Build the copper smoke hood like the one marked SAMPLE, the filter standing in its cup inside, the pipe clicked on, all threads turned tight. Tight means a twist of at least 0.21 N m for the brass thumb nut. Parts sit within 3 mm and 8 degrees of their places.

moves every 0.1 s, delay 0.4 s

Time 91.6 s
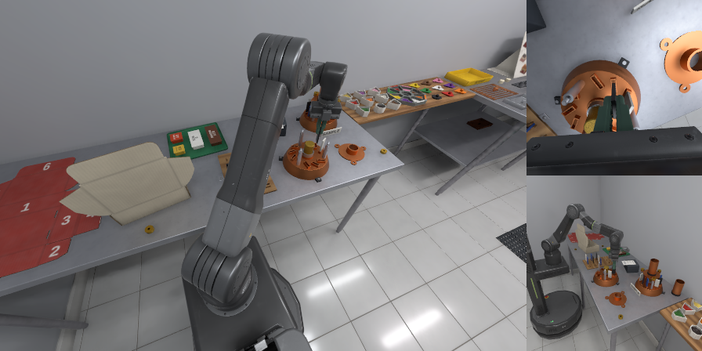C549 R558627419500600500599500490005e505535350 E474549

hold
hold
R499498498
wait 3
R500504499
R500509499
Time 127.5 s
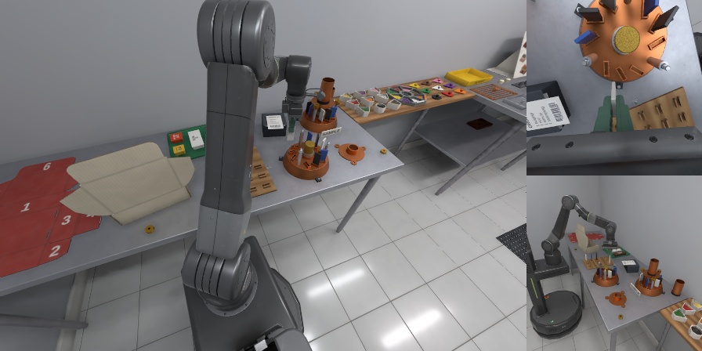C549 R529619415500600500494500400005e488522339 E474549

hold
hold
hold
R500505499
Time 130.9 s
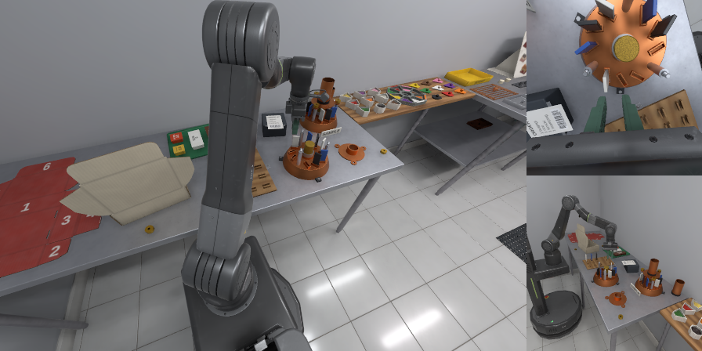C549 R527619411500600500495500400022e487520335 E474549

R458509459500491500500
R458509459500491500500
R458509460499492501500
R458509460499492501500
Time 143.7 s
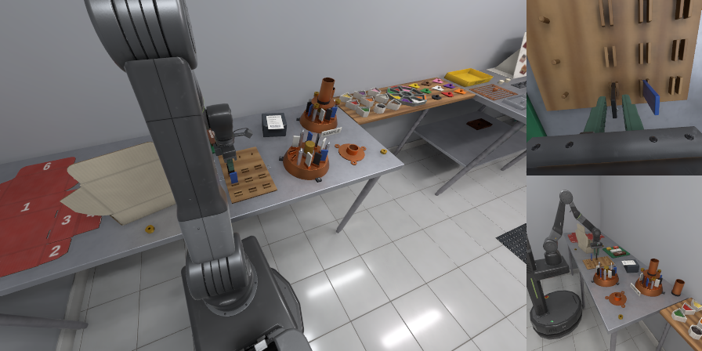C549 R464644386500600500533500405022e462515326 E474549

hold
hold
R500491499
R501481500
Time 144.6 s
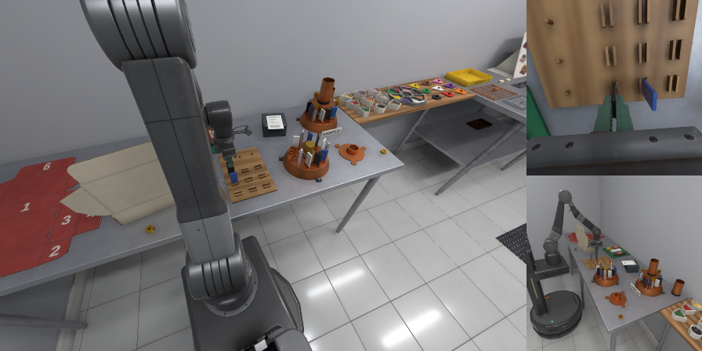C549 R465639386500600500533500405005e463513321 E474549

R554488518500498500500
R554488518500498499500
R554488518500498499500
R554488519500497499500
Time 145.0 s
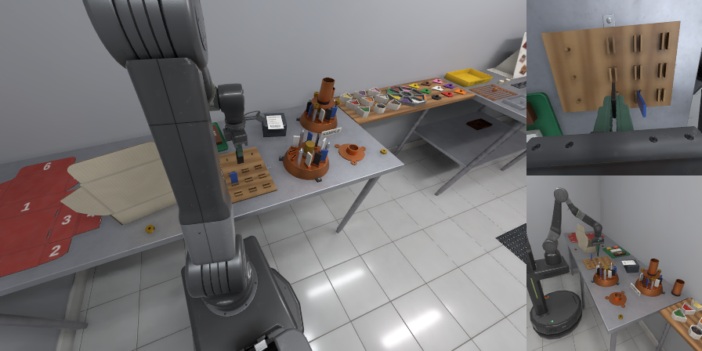C549 R477629391500600500534500406005e468512320 E474549

R554488519
R551489518501498499500
R547492515501498500500
R536503511
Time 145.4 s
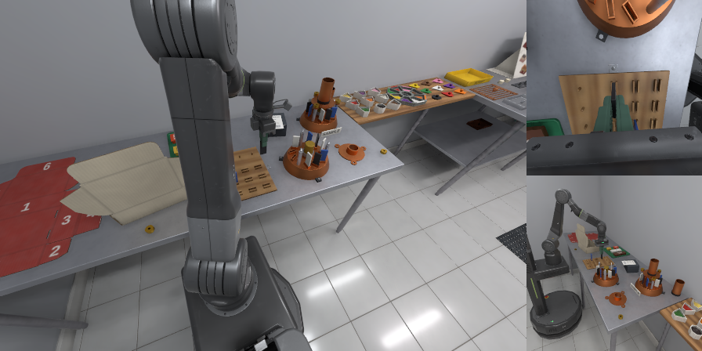C549 R504623400499600500537500407005e479515328 E474549

R524514508500499499500
R511517504
R503515501
R499509499
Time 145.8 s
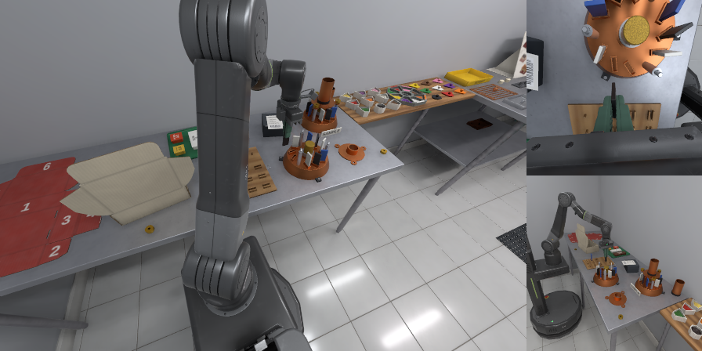C549 R526620407499600500540500408005e488520335 E474549

hold
hold
hold
hold
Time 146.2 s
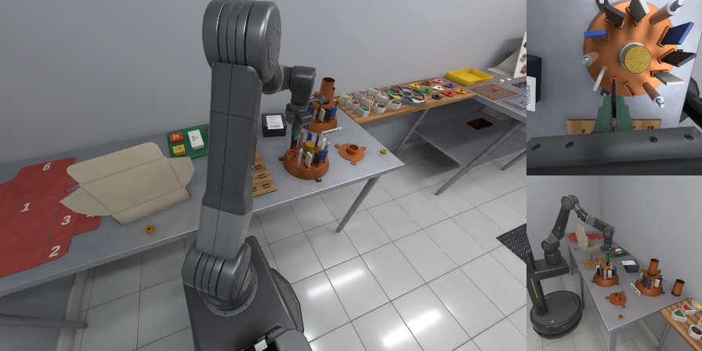C549 R531627409500600500541500409005e490523339 E474549

hold
hold
R499498498
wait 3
R499505499
R499510499
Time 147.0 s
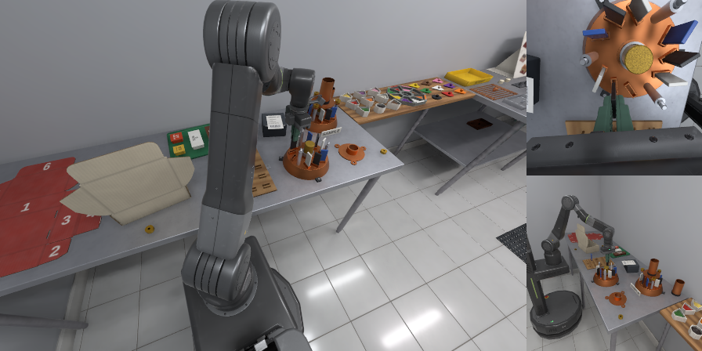C549 R530627409500600500541500409005e490522339 E474549

R500510499
R500507499
R499506499
R499506499
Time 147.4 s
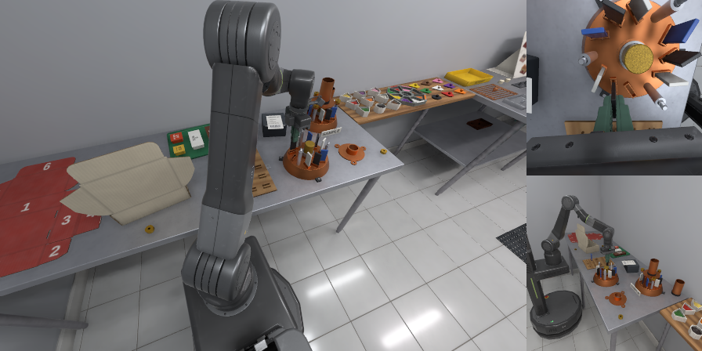C549 R530629409500600500541500409005e490523340 E474549

R500506499
R500507499
hold
R499501498
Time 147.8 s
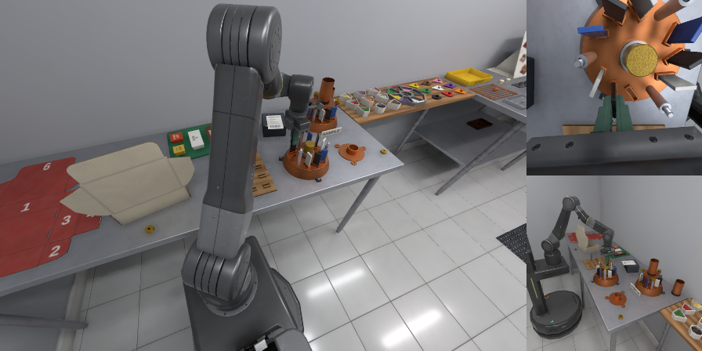C549 R530633409500600500541500409005e491524341 E474549

hold
hold
R500500499500500500510
R500500499500500500509
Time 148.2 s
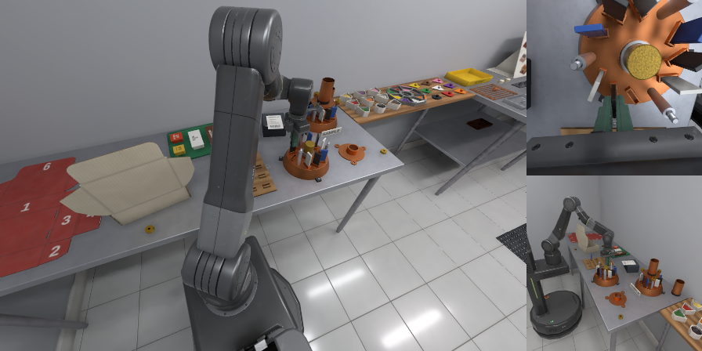C549 R530635409500600500541500409005e491525342 E474549

hold
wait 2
R499499499
hold
hold
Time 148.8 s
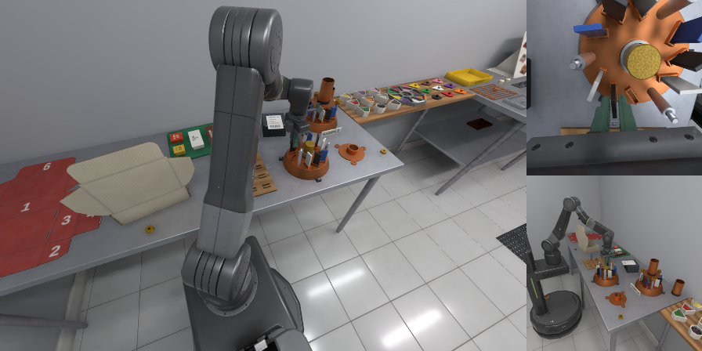C549 R530635409500600500541500409014e491525342 E474549

hold
hold
hold
R500490499
R499481499
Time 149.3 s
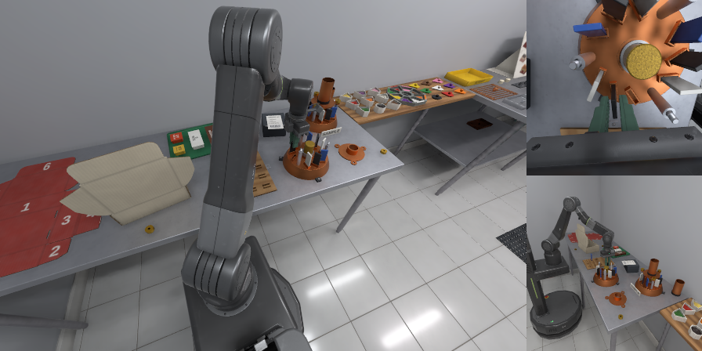C549 R530635409500600500541500409014e491525342 E474549

R498470498
R495465496500500500508
R486472491
R475486484500501500500
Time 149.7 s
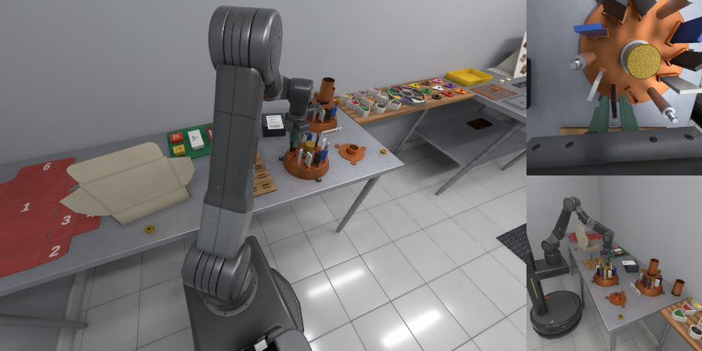C549 R530632409500600500541500409014e490524340 E474549

R464499478500502500500
R455507473500502500500
R451510470500502500500
R450510470500502500500
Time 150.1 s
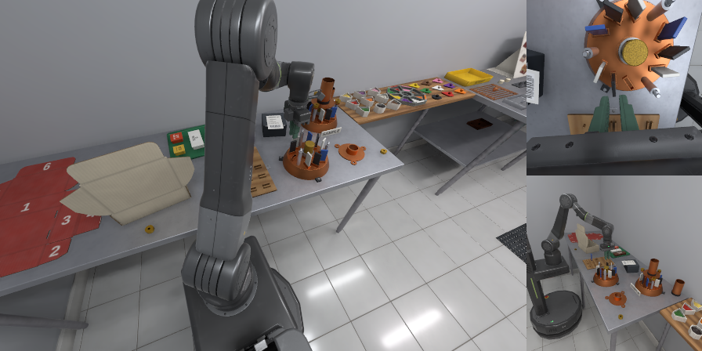C549 R526620406500600500541500409020e486518332 E474549

R450511470500502501500
R450511469500502501500
R450510469500502500500
R450510470500502500500
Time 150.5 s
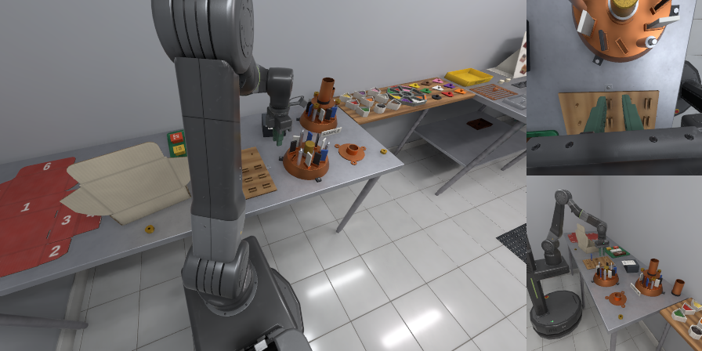C549 R509623397501600500538500408022e479514324 E474549

R455510473499502501500
R462508477
R472506484500501501500
R482504489
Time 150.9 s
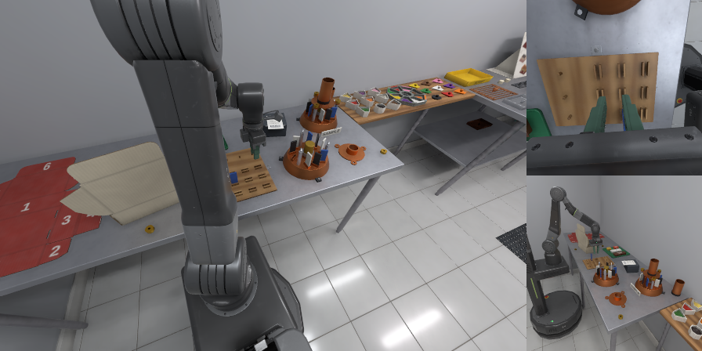C549 R484628382501600501535500406022e470509312 E474549

R492501495
hold
R500500500
hold
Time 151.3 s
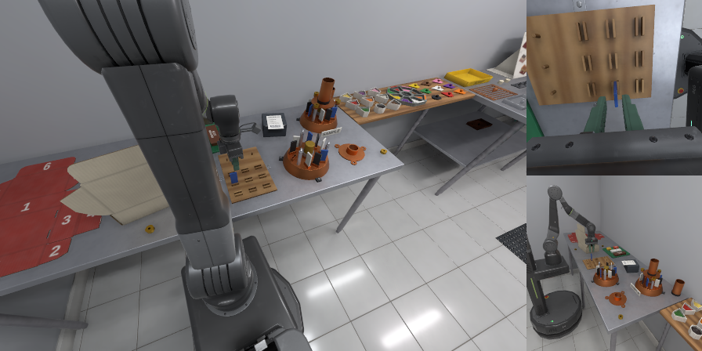C549 R471632374501600500533500406022e467508308 E474549

hold
hold
hold
R500500500
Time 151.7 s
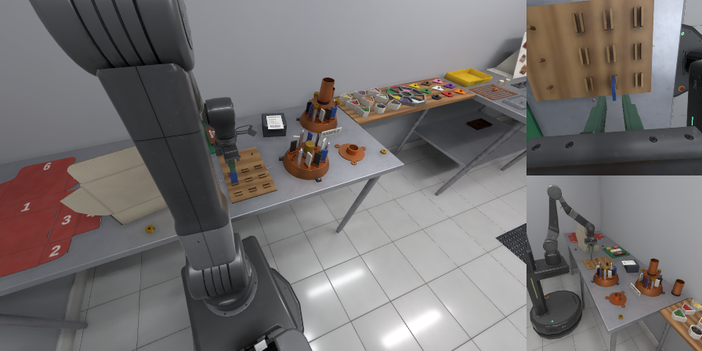C549 R468632373500600500533500406022e466508307 E474549

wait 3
R500506499
R500513499500501500500
R500520500
R500523500
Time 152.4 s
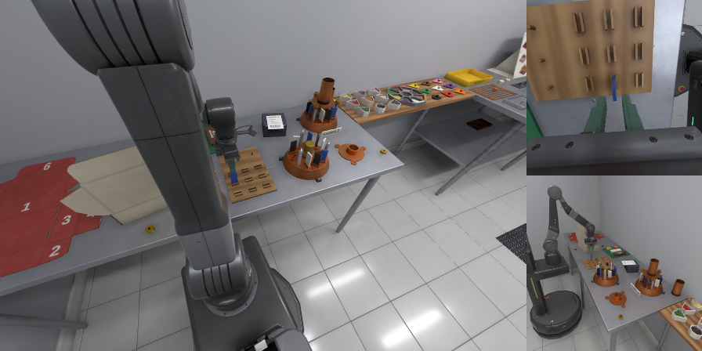C549 R468632373500600500533500406022e466508308 E474549

R500520500
R500513499
R500507499
R500502499
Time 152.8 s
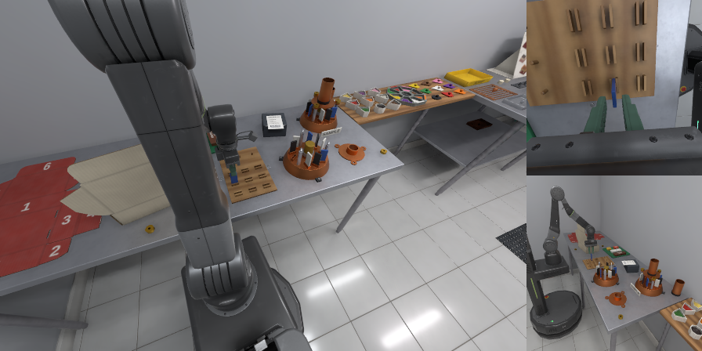C549 R468639373500600500532500405022e465509312 E474549

hold
R500499499500500500484
hold
hold
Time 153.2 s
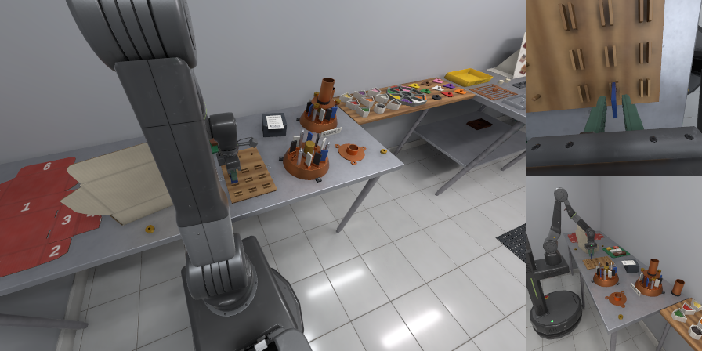C549 R468644373500600500532500405022e464511318 E474549

hold
hold
hold
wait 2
R500491500
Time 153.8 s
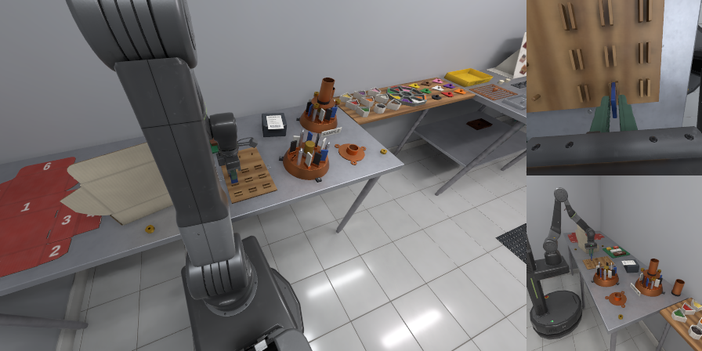C549 R469644373500600500532500405005e464511318 E474549

R501482500
R507473502500498500500
R515469506500495500500
R529473512500492500500
R542481518500488500500
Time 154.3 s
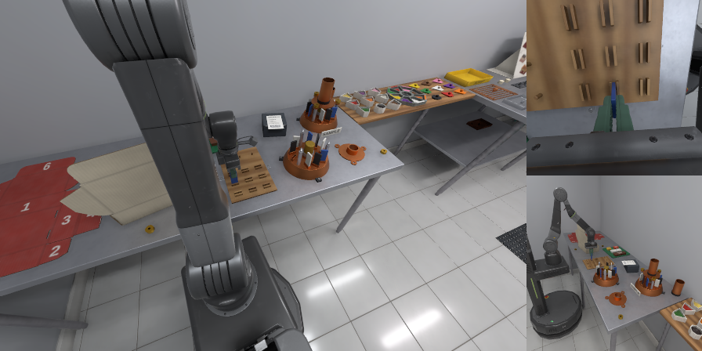C549 R469640373500600500532500405005e465510315 E474549

R549486522500486499500
R551488523500486499500
R552488522500486499500
R552488522500485499500
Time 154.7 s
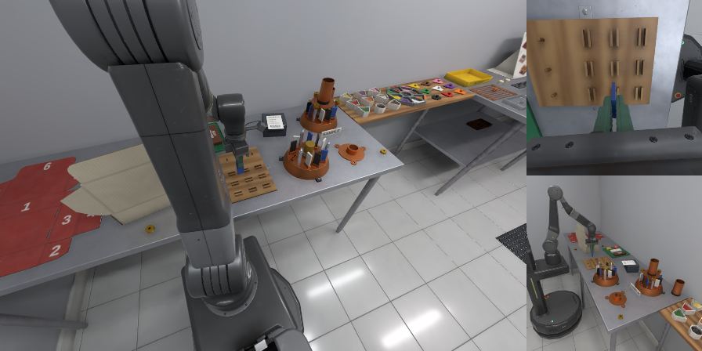C549 R481629379499600500544500410005e470509311 E474549

R552488522501485499500
R551488522501485500500
R548489521500486500500
R544493519500488499500
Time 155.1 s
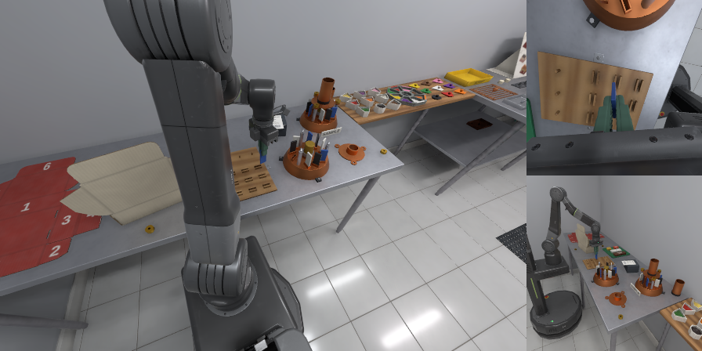C549 R503624388500600500562500422005e477511318 E474549

R533504514500490499500
R522514509500493499500
R510517505
R503515501
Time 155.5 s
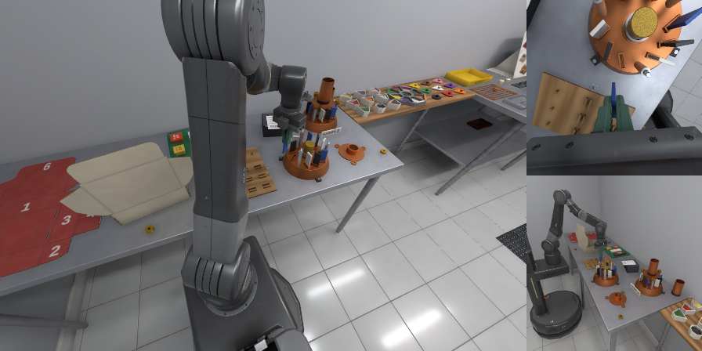C549 R525620398499600500577500436005e486516327 E474549

R499509499
R499502498
hold
hold
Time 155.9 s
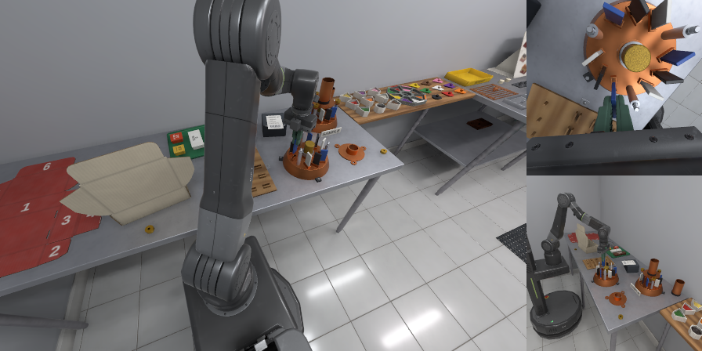C549 R531626400500600500581500441005e489519332 E474549

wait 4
R499499499
hold
hold
R499504499
R499509499500499500500
R499510499
R499508499
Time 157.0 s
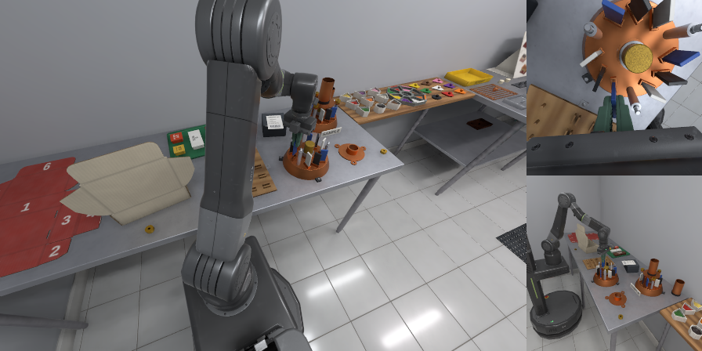C549 R531627400500600500581500441005e489519333 E474549

R500506499
R500505499
R499506498
R499507498
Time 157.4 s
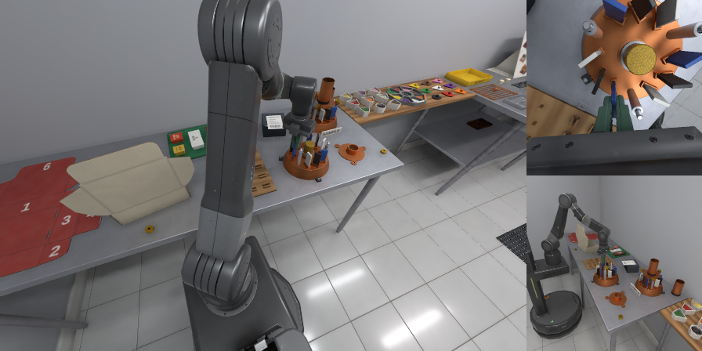C549 R531630400500600500581500442005e490520335 E474549

R499505499
hold
hold
R500500499500500500510
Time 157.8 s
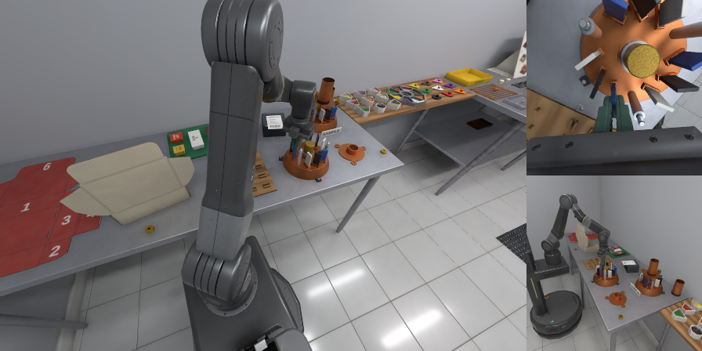C549 R531633400500600500581500442005e490521336 E474549

R500500499500500500509
hold
hold
hold
hold
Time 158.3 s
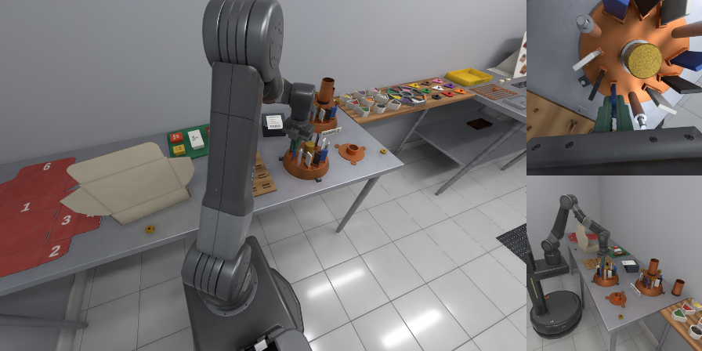C549 R531635400500600500581500442005e491521337 E474549

hold
hold
hold
R499490499
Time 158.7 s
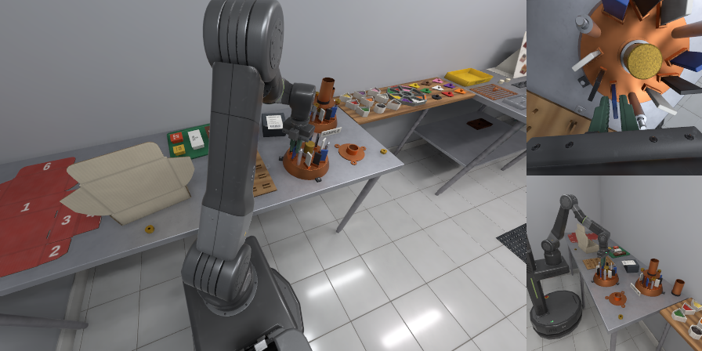C549 R531635400500600500581500442014e491521337 E474549

R500479500
R502468500
R506463501500500500540
R518471505500500500540
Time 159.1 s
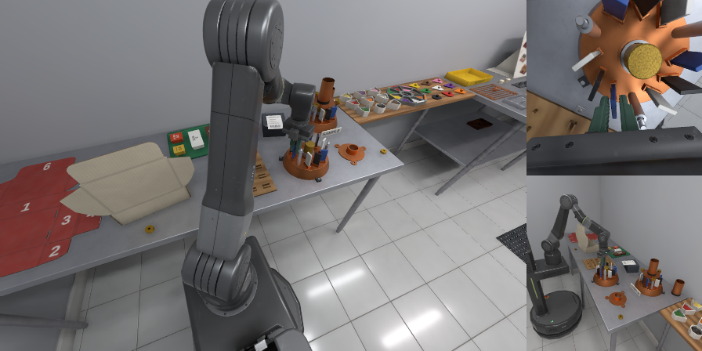C549 R531634400500600499581499442014e490521336 E474549

R532484509500500500540
R546495513500500500540
R554499516500500500540
R558502517500500500537
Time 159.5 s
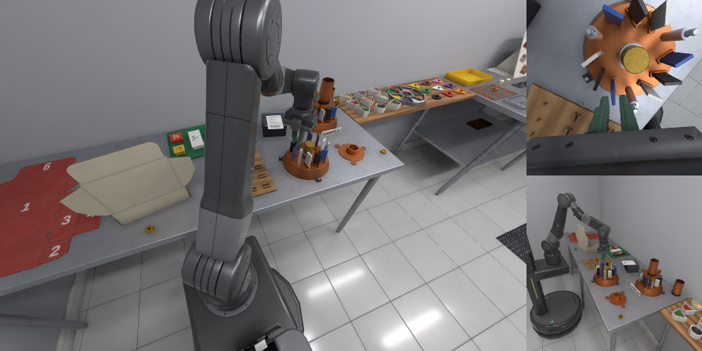C549 R532623401500600500581500442014e489519332 E474549

R558502516
R557501516
R557502517
R558504517
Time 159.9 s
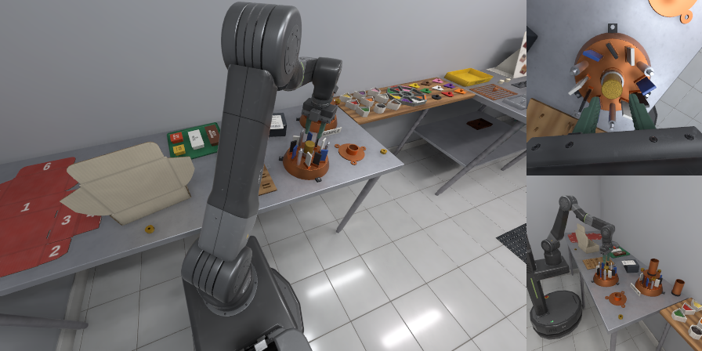C549 R551619406500600500581500442053e499524338 E474549

R557508516
R552519515
R545530513
R531538509
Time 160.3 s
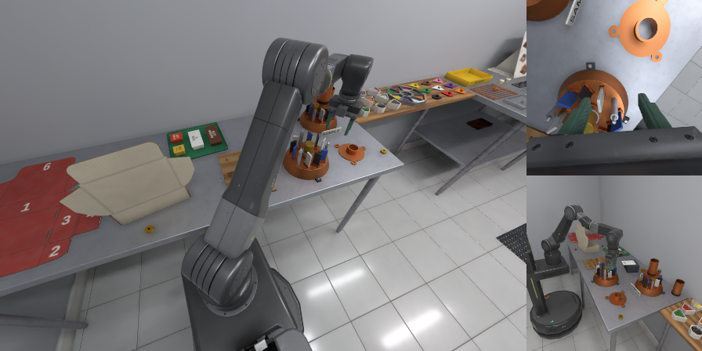C549 R580620415500600499581500442068e519544351 E474549

R517541505
R507532502
R502520500
R500509499
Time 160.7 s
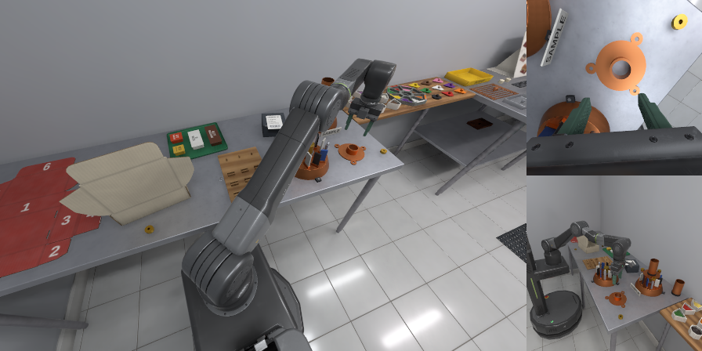C549 R601630420500600499581500442068e533569360 E474549

hold
R499499499
hold
hold
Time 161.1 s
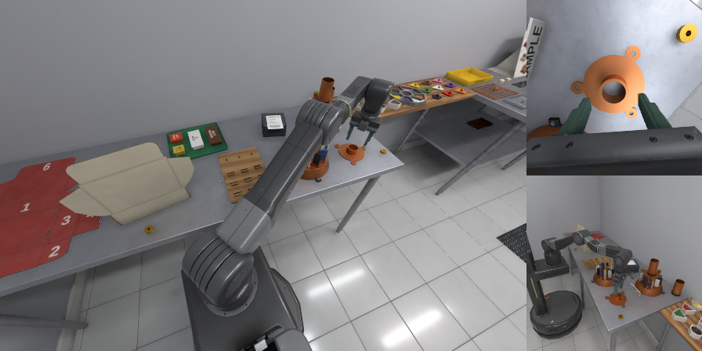C549 R604643422500600499581500442068e535574361 E474549

R499505499
R499513499
R499520499
R499523499
R499520498
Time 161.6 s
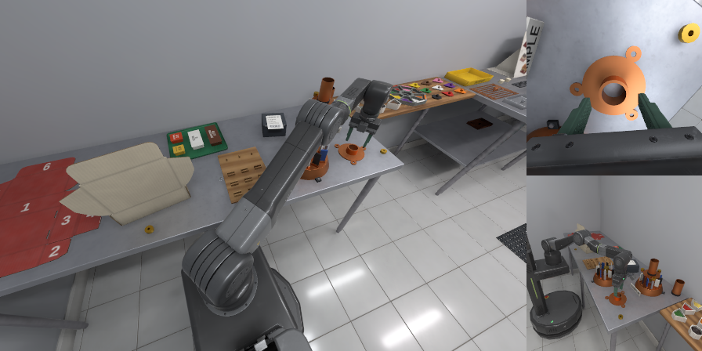C549 R605643422500600500581500442068e535574361 E474549

R499514498
R499506499
hold
hold
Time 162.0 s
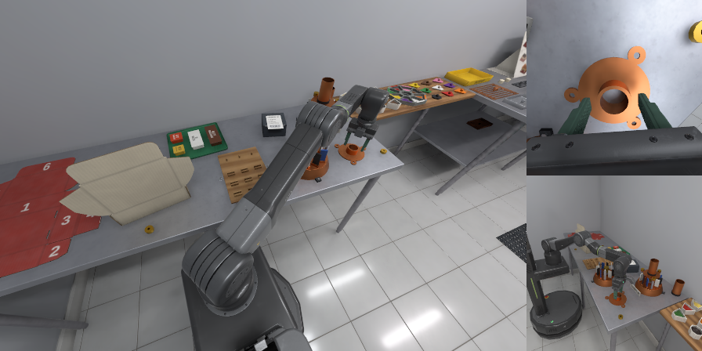C549 R604651422500600500581500442068e535577362 E474549

R499499499501500500478
hold
hold
hold
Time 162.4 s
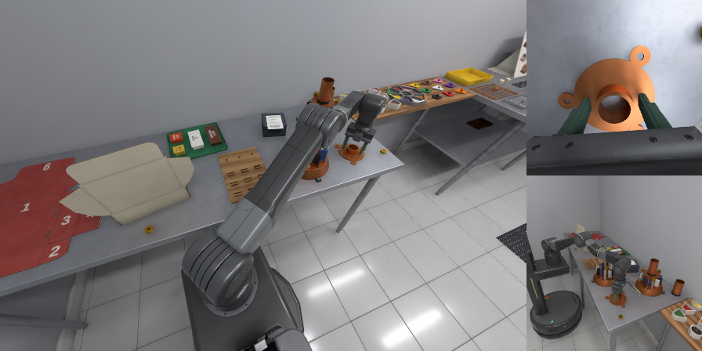C549 R604656422500600500581500442068e535578362 E474549

hold
hold
hold
hold
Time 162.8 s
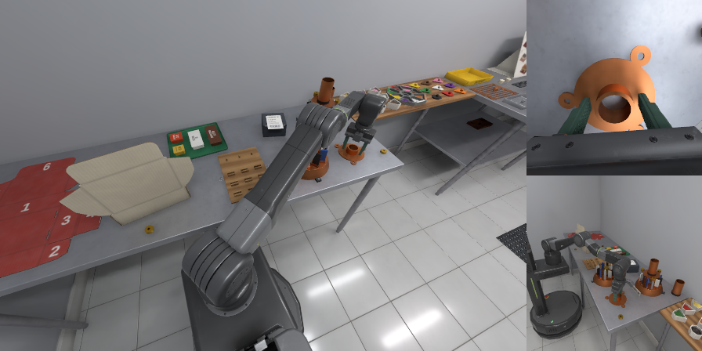C549 R604656422500600500581500442068e535577362 E474549

R500489499
R500478499
R499462498
R497450498500501500500
R491442497500503500500
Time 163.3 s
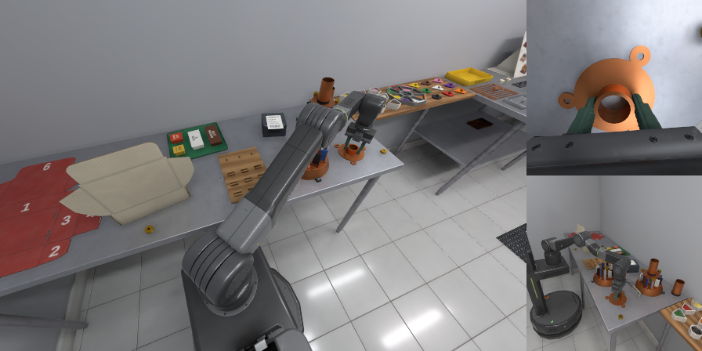C549 R604654422500600500581500442051e535577362 E474549

R482443494500505500500
R469448490500508500500
R457457486500511500500
R448469484500514500500
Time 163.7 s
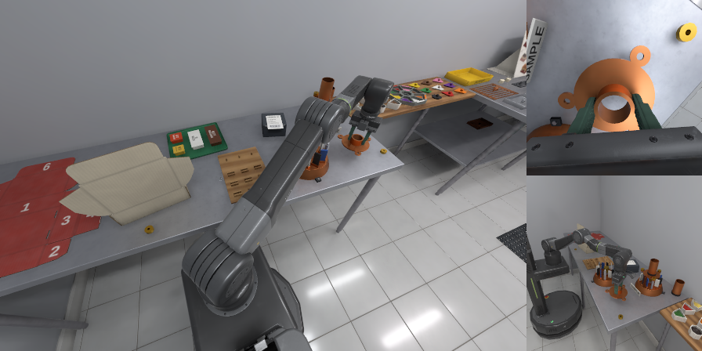C549 R603635421500600500580500440051e533569360 E474549

R444479483500516500500
R442484482500516501500
R441485482500516501500
R443486483500515500500
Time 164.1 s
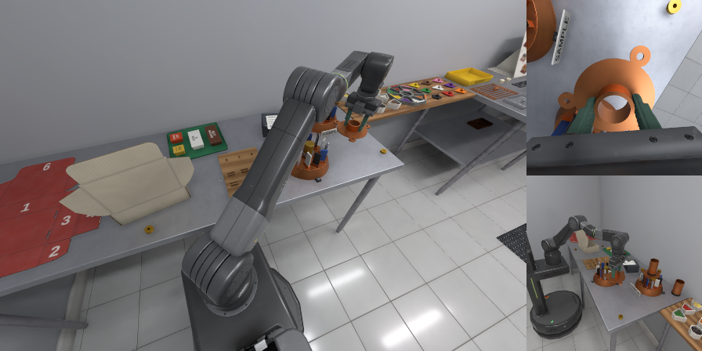C549 R589618417501600501572500430051e524551354 E474549

R447489484499514500500
R458500487499511501500
R471511491500508501500
R485517495
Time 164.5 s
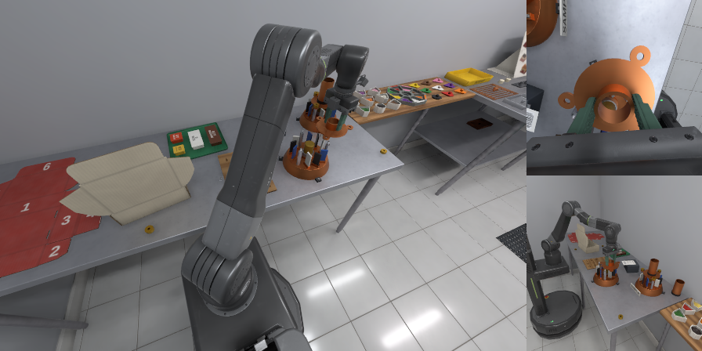C549 R560611409501600501550500413051e503527340 E474549

R494515498500502500500
R499509499
hold
hold
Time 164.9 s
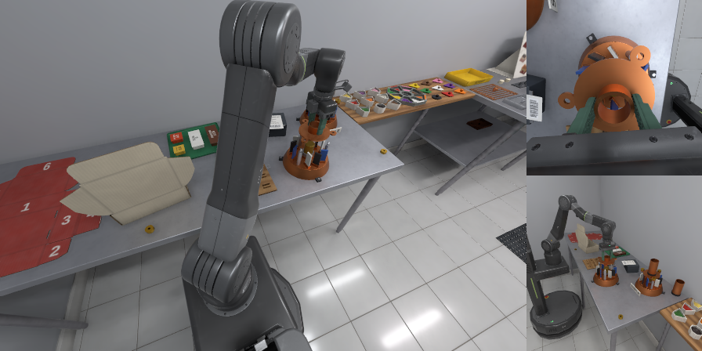C549 R547615406500600500539500408051e496522336 E474549

hold
R499504499
R499510499
R499510499
R499506499
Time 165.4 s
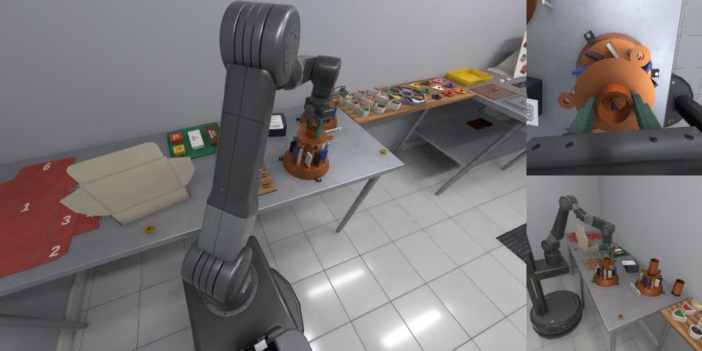C549 R547617406500600500538500407051e496523336 E474549

R499505499
R500506499
R500507499
R500508499
